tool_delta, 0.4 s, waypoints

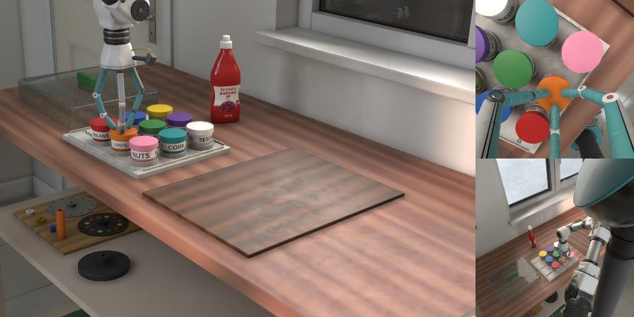R -261 595 1675, 1 100 1, -73 1 -68, 24, tips 0 -18 198, 15 10 198, -16 10 198. Base. Camera 1603, 1 37 93, 100 -2 0

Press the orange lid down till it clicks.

R464494480497500500481t500499501i500499502m500500502 B500499500
